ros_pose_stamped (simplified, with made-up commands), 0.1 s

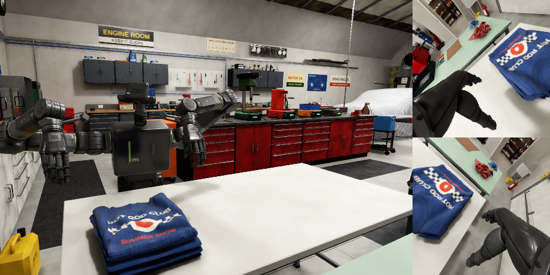R 479 -320 1032, -5 -1 -100, 98 17 -5, 96, tips 15 -12 123, 21 106 124, 4 107 125, -12 108 121, -28 104 102. L 449 124 1032, -5 0 -100, -100 3 5, 96, tips 15 12 123, 21 -101 126, 4 -106 125, -13 -107 122, -28 -104 102. Base. Camera 1395 -212 1287, -91 39 -16, 40 92 1
right_pose: {position: {x: 0.4791, y: -0.3198, z: 1.0321}, orientation: {x: -0.644, y: -0.765, z: 0.019, w: 0.017}}
right_gripper: {position: 0.0960}
right_thumb: {thumb_x: 0.0153, thumb_y: -0.0123, thumb_z: 0.1229}
right_index: {index_x: 0.0212, index_y: 0.1061, index_z: 0.1239}
right_middle: {middle_x: 0.0042, middle_y: 0.1066, middle_z: 0.1251}
right_ring: {ring_x: -0.0122, ring_y: 0.1075, ring_z: 0.1213}
right_little: {little_x: -0.0282, little_y: 0.1044, little_z: 0.1022}
left_pose: {position: {x: 0.4488, y: 0.1244, z: 1.0324}, orientation: {x: 0.696, y: -0.717, z: -0.018, w: 0.017}}
left_gripper: {position: 0.0960}
left_thumb: {thumb_x: 0.0155, thumb_y: 0.0125, thumb_z: 0.1229}
left_index: {index_x: 0.0210, index_y: -0.1014, index_z: 0.1256}
left_middle: {middle_x: 0.0044, middle_y: -0.1061, middle_z: 0.1248}
left_ring: {ring_x: -0.0126, ring_y: -0.1069, ring_z: 0.1217}
left_little: {little_x: -0.0277, little_y: -0.1042, little_z: 0.1023}
base: {forward: 0.0000, left: 0.0000, turn_left: 0.000}

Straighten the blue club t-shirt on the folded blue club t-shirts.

finished: true
